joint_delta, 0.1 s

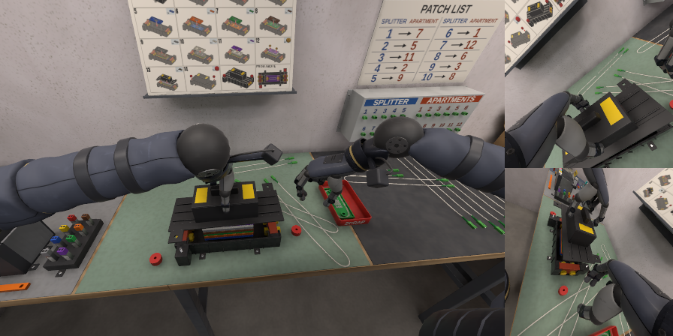R joints 107 91 -98 129 98 -60 -4, 406 -300 139, 0 0 -100, 74 67 0, 42, tips 15 19 124, 23 76 125, 6 75 126, -9 41 66, -21 39 60. L joints 94 9 -82 106 59 -91 80, 474 -91 164, 0 0 -100, -97 26 0, 66, tips 15 -6 125, 23 -87 125, 6 -87 125, -10 -44 56, -22 -42 51. Torso joints 645. Base. Head -20 39. Camera 130 -30 519, 73 -27 -62, -35 -94 0

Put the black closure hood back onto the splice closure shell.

R500500500501500500500500t500500501i500500500m500500500r500500500l500500500 L478504481510469515508485t502463494i499519498m500517497r500500500l500500500 B500500500
